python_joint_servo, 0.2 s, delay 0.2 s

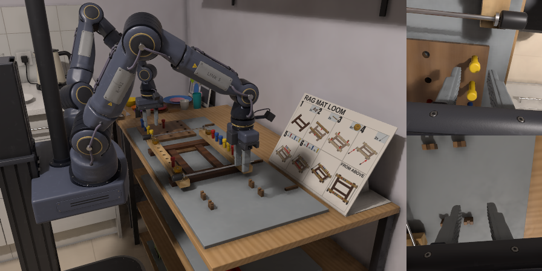R joints 17 24 -2 93 -22 58 -7, 460 -379 154, 0 0 -100, 0 -100 0, 35. L joints 26 21 28 125 -44 45 -56, 354 234 100, 0 0 -100, -100 1 0, 36. Torso joints 514. Base. Camera -33 -1215 645, 37 85 -38, 91 -41 -1
right.servo_j([0.288, 0.423, -0.030, 1.618, -0.380, 1.017, -0.128])
right.gripper.move(0.035)
left.servo_j([0.451, 0.368, 0.482, 2.185, -0.769, 0.790, -0.978])
left.gripper.move(0.036)
torso.move(0.514)
base.move(0.000, 0.000, 0.000)

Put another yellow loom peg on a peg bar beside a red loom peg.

left.servo_j([0.430, 0.435, 0.432, 2.201, -0.857, 0.726, -0.906])
